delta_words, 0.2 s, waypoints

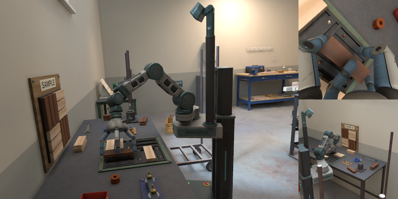R -177 417 888, 6 89 -45, -99 -1 -15, 140, tips 0 -79 158, 41 0 158, 0 79 157, 13 0 136. Base. Camera 467, -1 19 98, 100 6 0

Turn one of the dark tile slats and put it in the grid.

R right 3 down 11 near 2 tipaway 0 close 15t500505501i500500500m500491501r500500500
